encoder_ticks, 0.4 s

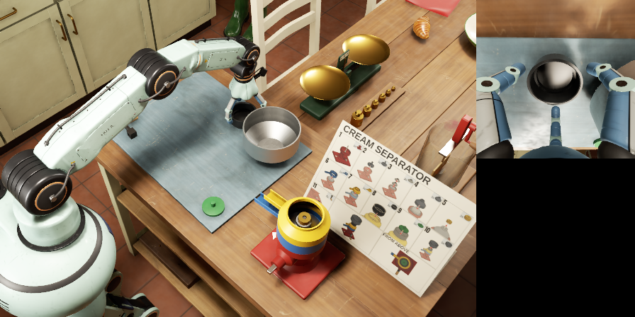R joints 3 64 48 0 63 121, 673 -34 61, 0 0 -100, -56 -83 0, 107, tips 0 -61 147, 53 31 147, -53 31 147. Torso joints 302. Base. Camera -224 -810 1303, 46 41 -78, 66 -75 0
2080,2771,2590,2051,2760,3428,107,0,-61,147,53,31,147,-53,31,147,302,0,0,2048

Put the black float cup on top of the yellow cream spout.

2080,2783,2589,2051,2748,3428,92,0,-52,147,42,24,147,-42,25,147,302,0,0,2048
